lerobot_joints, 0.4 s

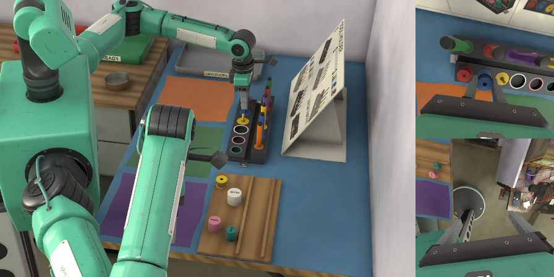R joints 115 77 -69 138 -45 115 -107, 277 -325 335, -8 0 -100, -1 -100 0, 110. L joints 82 64 -87 94 85 -80 10, 611 421 62, 8 -3 -100, -35 -94 0, 31. Torso joints 559. Base. Camera 209 -1170 1158, 14 78 -60, 99 -17 0
{"right_j1.pos": 115.0, "right_j2.pos": 76.8, "right_j3.pos": -68.9, "right_j4.pos": 137.9, "right_j5.pos": -45.3, "right_j6.pos": 115.2, "right_j7.pos": -106.6, "right_grip.pos": 100, "left_j1.pos": 81.6, "left_j2.pos": 63.6, "left_j3.pos": -87.2, "left_j4.pos": 94.3, "left_j5.pos": 85.0, "left_j6.pos": -80.4, "left_j7.pos": 10.2, "left_grip.pos": 28, "t1.pos": 558.8, "forward.pos": 0.0, "left.pos": 0.0, "turn_left.pos": 0.0}

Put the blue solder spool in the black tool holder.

{"right_j1.pos": 115.0, "right_j2.pos": 76.8, "right_j3.pos": -68.9, "right_j4.pos": 137.9, "right_j5.pos": -45.3, "right_j6.pos": 115.2, "right_j7.pos": -106.6, "right_grip.pos": 100, "left_j1.pos": 79.9, "left_j2.pos": 63.3, "left_j3.pos": -87.5, "left_j4.pos": 93.9, "left_j5.pos": 84.1, "left_j6.pos": -78.6, "left_j7.pos": 10.2, "left_grip.pos": 26, "t1.pos": 558.8, "forward.pos": 0.0, "left.pos": 0.0, "turn_left.pos": 0.0}
